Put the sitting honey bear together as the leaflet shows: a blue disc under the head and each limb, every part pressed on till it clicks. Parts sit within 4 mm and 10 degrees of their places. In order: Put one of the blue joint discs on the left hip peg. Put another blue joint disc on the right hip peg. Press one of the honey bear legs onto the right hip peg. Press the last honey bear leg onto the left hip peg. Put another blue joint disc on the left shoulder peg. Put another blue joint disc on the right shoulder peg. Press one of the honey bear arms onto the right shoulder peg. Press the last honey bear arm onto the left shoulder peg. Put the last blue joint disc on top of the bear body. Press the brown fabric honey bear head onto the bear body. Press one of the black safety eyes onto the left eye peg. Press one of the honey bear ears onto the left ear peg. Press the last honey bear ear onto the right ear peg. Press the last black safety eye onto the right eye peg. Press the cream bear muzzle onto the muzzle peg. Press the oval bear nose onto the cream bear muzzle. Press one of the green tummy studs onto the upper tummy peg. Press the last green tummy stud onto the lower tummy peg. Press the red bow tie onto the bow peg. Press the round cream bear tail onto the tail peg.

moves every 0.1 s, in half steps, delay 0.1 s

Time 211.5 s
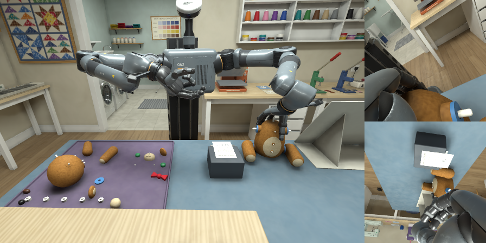C525 R512534392587476457538588528060t517509623i527585625m506585625r487540566e393522462 L596591419504600503521502402095t511510622i528401625m506397625r483402622e621522473

R499534530491480523500 Li496537500r503507500
R498514513 Li496537500r503507500
Li496537500r503507500
Li496537500r503508501
Li496537500r503508501
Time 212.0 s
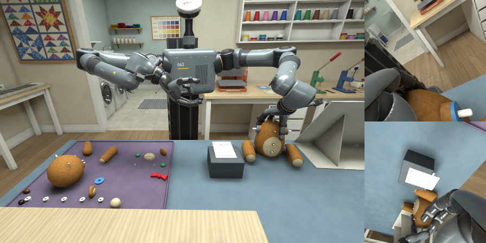C525 R513542400596490474517595526060t517509623i527585625m506585625r487540566e394520462 L596592419504600503521502402095t511510622i528401625m506397625r483402621e621522473

Li496537500r503508501
R498504504500498503500 Li496537500r503508501
R495520512498492513500 Li496537500r503508501
R485542523494486524500 Li496537500r503508501
R469566534493480538500 Li496537500r503508501
